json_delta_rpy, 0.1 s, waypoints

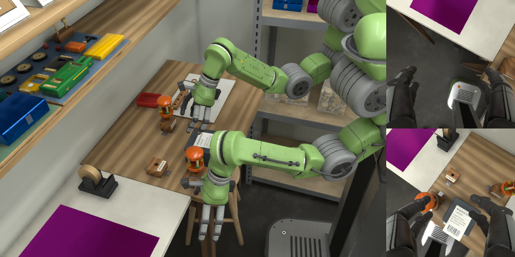R 525 35 212, 38 17 -91, 41 -91 0, 75, tips 18 -46 146, 18 46 147, -18 45 147, -18 -46 147. L 431 343 151, 25 7 -97, 26 -96 0, 126, tips 18 74 147, 18 -74 147, -18 -74 147, -18 74 147. Base. Camera 304 907 979, 18 -73 -66, -98 -18 -7

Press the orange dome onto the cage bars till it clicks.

{"right": {"position": {"x": 0.7, "y": -3.9, "z": 0.0}, "rotation": {"roll": 0.0, "pitch": 0.0, "yaw": -1.8}, "thumb": {"thumb_x": 0.0, "thumb_y": -0.2, "thumb_z": 0.0}, "index": {"index_x": 0.0, "index_y": 0.7, "index_z": -0.1}, "middle": {"middle_x": 0.0, "middle_y": -0.2, "middle_z": -0.1}, "ring": {"ring_x": 0.0, "ring_y": 0.4, "ring_z": -0.1}}, "left": {"position": {"x": 0.0, "y": 0.3, "z": -0.1}, "rotation": {"roll": 0.1, "pitch": 0.0, "yaw": 0.0}}, "base": {"forward": -0.3, "left": -0.1, "turn_left": 0.0}}
